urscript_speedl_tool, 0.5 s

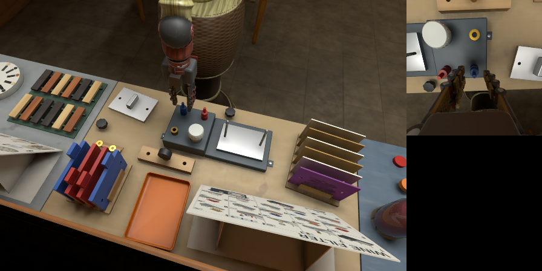R -60 665 517, 0 100 0, -96 0 26, 42. Base. Camera 785, 1 87 50, 100 -2 0

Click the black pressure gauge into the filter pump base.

speedl(in_tool([0.165, 0.005, -0.057, 0.00, 0.01, 0.00]), a=5)
rq_move(173)
set_base([0.000, 0.000, 0.000])
